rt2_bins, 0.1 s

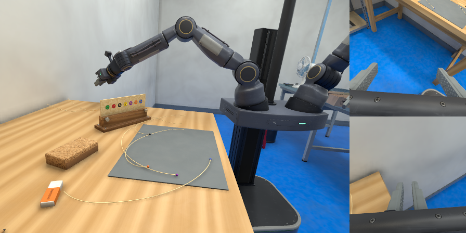R -109 -910 892, -50 -65 -57, -80 61 0, 15. L 407 76 938, 32 -73 -60, -88 -46 10, 110. Camera 963 -636 1077, -94 12 -31, 11 99 7

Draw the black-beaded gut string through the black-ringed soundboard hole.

0 127 127 131 128 128 128 220 128 128 128 128 128 128 0
